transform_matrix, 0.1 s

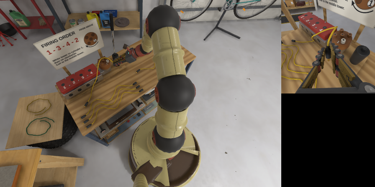R 670 -119 207, 55 60 -58, 74 -68 -1, 15. Base. Camera 29 147 960, 37 -29 -88, -62 -79 0
matrix: 0.399 0.737 0.546 0.670 0.427 -0.676 0.600 -0.119 0.812 -0.006 -0.584 0.207; gripper: 0.015
base: 0.000 0.000 0.000

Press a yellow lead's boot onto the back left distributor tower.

matrix: 0.334 0.635 0.697 0.698 0.235 -0.772 0.591 -0.101 0.913 -0.034 -0.407 0.225; gripper: 0.000
